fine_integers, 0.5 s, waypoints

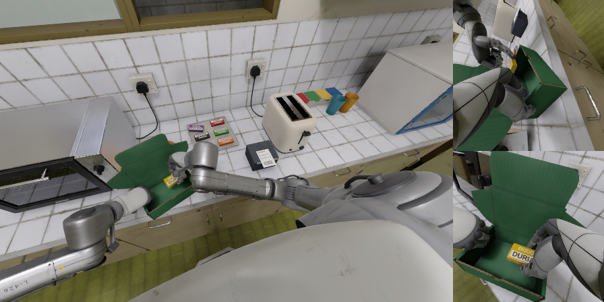R 493 36 105, -9 37 -93, 97 25 0, 22, tips 14 24 134, 16 75 135, 7 48 68, -12 47 61. L 468 177 63, 48 15 -87, -30 95 0, 0, tips 17 -38 134, 18 -58 135, 7 -49 67, -12 -47 60. Base. Head -23 53. Camera 123 -27 693, 55 -24 -80, -39 -92 0
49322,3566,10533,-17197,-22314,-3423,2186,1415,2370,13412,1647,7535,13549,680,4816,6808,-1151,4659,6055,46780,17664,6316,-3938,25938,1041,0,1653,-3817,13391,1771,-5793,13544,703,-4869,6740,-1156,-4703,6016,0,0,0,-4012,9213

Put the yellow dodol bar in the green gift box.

50111,5673,3288,-17162,-22328,-3405,727,1462,3302,13219,1713,6721,13402,680,4875,6899,-1153,4609,6092,46782,17665,6301,-3939,25934,1063,0,1547,-6193,12411,2175,-3782,12646,700,-4872,6733,-1160,-4710,6018,0,-19,1,-4000,9212
